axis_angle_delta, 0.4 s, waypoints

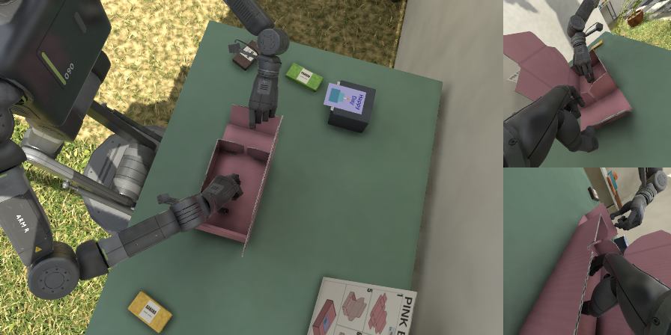R 431 -104 18, 35 3 -94, 8 100 6, 56, tips 11 11 124, 22 79 125, 7 83 125, -9 40 65, -21 39 59. L 434 134 72, 3 -22 -98, -10 97 -22, 27, tips 16 -19 106, 16 -77 108, 6 -43 74, -10 -40 66, -22 -39 59. Base. Camera 544 -383 1153, -7 32 -94, 96 29 3

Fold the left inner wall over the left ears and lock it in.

right position: -0.2 -0.2 -1.1; rotation: -0.59 0.80 -0.02 1.1; gripper: 5.8; thumb: 0.4 0.0 0.1; index: 0.1 0.3 0.1; middle: 0.0 -0.1 0.0; little: 0.0 0.0 0.0
left position: -0.1 1.3 -0.6; rotation: -0.49 0.56 -0.66 0.4; gripper: 2.7; thumb: 0.0 0.1 0.0; index: 0.0 0.0 0.0; middle: 0.0 0.0 0.1; ring: 0.0 -0.1 -0.1; little: 0.0 0.0 -0.1
base: 0.0 0.0 0.0
